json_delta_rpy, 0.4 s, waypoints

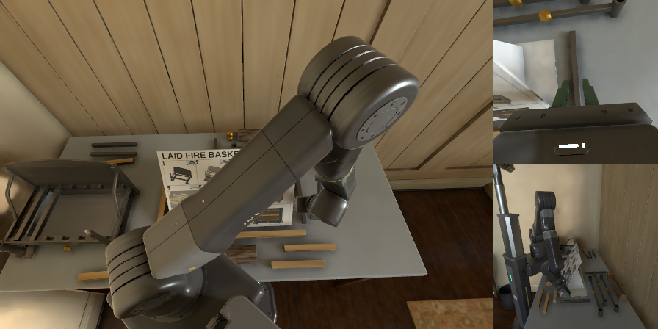R -76 -452 61, 32 -37 -87, -77 -63 -1, 26. Base. Camera -128 -59 809, 35 -43 -83, -78 -62 0

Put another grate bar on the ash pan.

{"arm": {"position": {"x": -0.4, "y": 0.2, "z": -43.9}, "rotation": {"roll": -0.1, "pitch": 0.0, "yaw": 0.0}}, "base": {"forward": -0.1, "left": 0.1, "turn_left": 0.0}}
